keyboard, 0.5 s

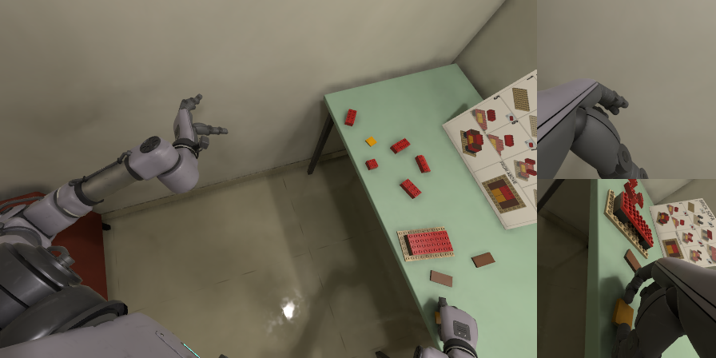R 511 829 -116, 36 93 -5, 31 -7 95, 15, tips 15 25 108, 23 65 110, 5 43 70, -11 40 62, -27 38 56. L -163 585 419, 51 56 66, 65 25 -72, 96, tips 15 12 123, 26 -106 124, 5 -106 125, -16 -106 122, -40 -102 103. Base. Camera 832, 0 93 36, 100 0 0

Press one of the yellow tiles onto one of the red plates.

R> r36 x2 thumb 0 -2 1 index 0 2 0 middle 0 0 -1 ring 0 1 -1 little 0 1 -2
